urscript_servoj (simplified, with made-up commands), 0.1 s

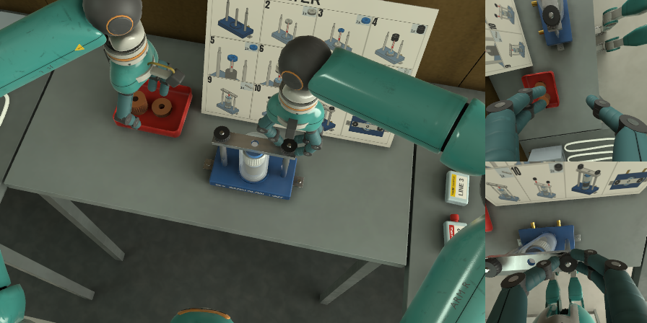R joints 141 58 -102 98 120 -80 158, 493 -100 164, 0 0 -100, -10 -99 0, 18, tips 0 -18 144, 12 14 145, -12 21 146. L joints 124 62 -69 92 -72 105 -136, 507 152 219, -1 1 -100, -95 30 1, 60, tips 0 39 145, 12 -38 147, -12 -38 146. Torso joints 407. Base. Camera 116 -65 905, 40 5 -91, 13 -99 0
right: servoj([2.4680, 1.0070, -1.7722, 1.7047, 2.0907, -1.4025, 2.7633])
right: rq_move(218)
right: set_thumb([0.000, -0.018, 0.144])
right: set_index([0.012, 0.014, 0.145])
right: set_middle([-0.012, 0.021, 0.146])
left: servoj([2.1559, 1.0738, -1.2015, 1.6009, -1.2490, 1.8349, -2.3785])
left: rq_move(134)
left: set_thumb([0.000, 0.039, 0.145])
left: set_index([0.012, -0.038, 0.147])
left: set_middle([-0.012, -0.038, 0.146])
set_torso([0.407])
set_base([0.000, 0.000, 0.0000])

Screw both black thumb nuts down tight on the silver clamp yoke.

right: servoj([2.4709, 1.0163, -1.7681, 1.7246, 2.0903, -1.4027, 2.7577])
right: rq_move(245)
right: set_thumb([0.000, -0.015, 0.143])
right: set_index([0.012, 0.013, 0.144])
right: set_middle([-0.012, 0.018, 0.145])
left: servoj([2.1567, 1.0754, -1.2006, 1.6064, -1.2476, 1.8347, -2.3742])
left: rq_move(133)
left: set_index([0.012, -0.038, 0.146])
set_base([0.000, 0.000, -0.0001])
